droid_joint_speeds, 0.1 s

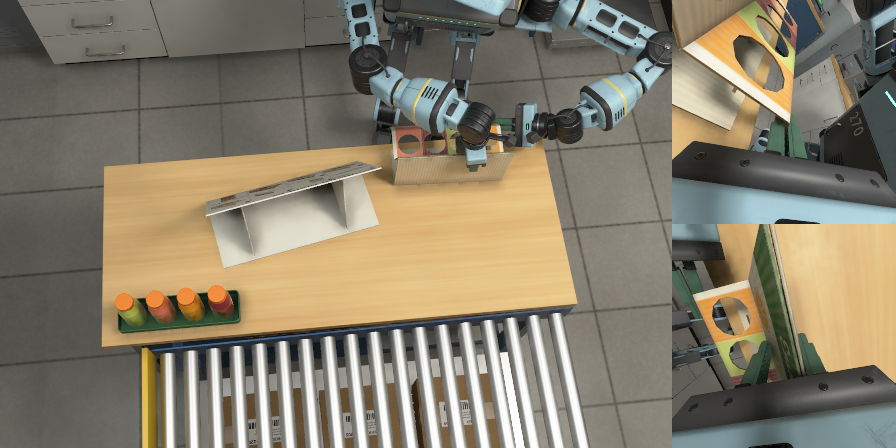R joints 130 -7 -79 59 -83 96 -33, 537 112 111, -4 14 -99, 98 19 -2, 37. L joints 117 74 -98 123 -30 46 -42, 390 159 49, -10 -92 -38, -78 -16 60, 2. Torso joints 330. Base. Camera 1462 -142 1897, -36 -4 -93, -14 99 2

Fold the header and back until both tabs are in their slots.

[0.02, -0.01, 0.01, -0.06, 0.00, 0.00, -0.02, 0.75, 0.40, -0.06, -0.36, -0.05, -0.18, -0.22, -0.38, 1.00, -0.007, 0.000, 0.000, 0.00]
